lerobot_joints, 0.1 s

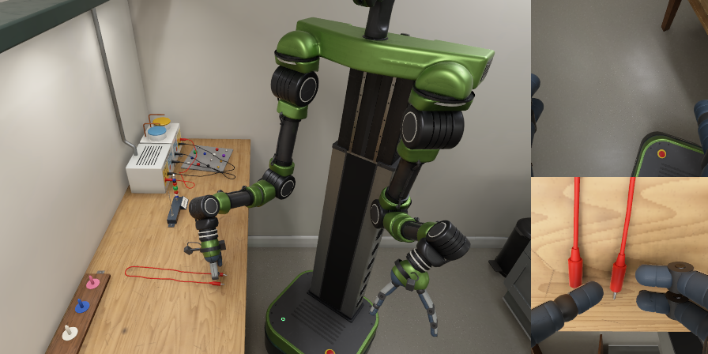R joints 6 2 106 35 -87 133, 494 -194 22, -9 8 -99, -67 -74 0, 24, tips 0 -21 130, 12 20 130, -12 20 130. L joints 44 -17 144 45 -113 70, 362 361 152, 47 25 -85, 22 -96 -16, 126, tips 0 75 145, 12 -74 147, -12 -74 147. Torso joints 665. Base. Camera 1005 406 961, -64 -51 -58, -64 77 3
{"right_j1.pos": 6.5, "right_j2.pos": 2.1, "right_j3.pos": 105.9, "right_j4.pos": 35.2, "right_j5.pos": -87.2, "right_j6.pos": 133.4, "right_grip.pos": 19, "right_thumb_x.pos": 0.0, "right_thumb_y.pos": -21.2, "right_thumb_z.pos": 129.6, "right_index_x.pos": 11.5, "right_index_y.pos": 20.3, "right_index_z.pos": 130.3, "right_middle_x.pos": -11.5, "right_middle_y.pos": 20.1, "right_middle_z.pos": 130.4, "left_j1.pos": 43.5, "left_j2.pos": -17.4, "left_j3.pos": 144.2, "left_j4.pos": 45.4, "left_j5.pos": -113.3, "left_j6.pos": 69.7, "left_grip.pos": 100, "left_thumb_x.pos": 0.0, "left_thumb_y.pos": 75.2, "left_thumb_z.pos": 145.4, "left_index_x.pos": 11.5, "left_index_y.pos": -74.1, "left_index_z.pos": 146.5, "left_middle_x.pos": -11.5, "left_middle_y.pos": -74.1, "left_middle_z.pos": 146.5, "t1.pos": 665.5, "forward.pos": 0.0, "left.pos": 0.0, "turn_left.pos": 0.0}

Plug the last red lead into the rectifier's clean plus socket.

{"right_j1.pos": 6.7, "right_j2.pos": 1.6, "right_j3.pos": 102.5, "right_j4.pos": 35.3, "right_j5.pos": -84.0, "right_j6.pos": 130.8, "right_grip.pos": 19, "right_thumb_x.pos": 0.0, "right_thumb_y.pos": -21.3, "right_thumb_z.pos": 129.8, "right_index_x.pos": 11.5, "right_index_y.pos": 20.1, "right_index_z.pos": 130.2, "right_middle_x.pos": -11.5, "right_middle_y.pos": 19.9, "right_middle_z.pos": 130.3, "left_j1.pos": 43.6, "left_j2.pos": -17.4, "left_j3.pos": 144.2, "left_j4.pos": 45.4, "left_j5.pos": -113.3, "left_j6.pos": 69.7, "left_grip.pos": 100, "left_thumb_x.pos": 0.0, "left_thumb_y.pos": 75.2, "left_thumb_z.pos": 145.4, "left_index_x.pos": 11.5, "left_index_y.pos": -74.1, "left_index_z.pos": 146.5, "left_middle_x.pos": -11.5, "left_middle_y.pos": -74.1, "left_middle_z.pos": 146.5, "t1.pos": 665.5, "forward.pos": 0.1, "left.pos": -0.1, "turn_left.pos": 0.0}
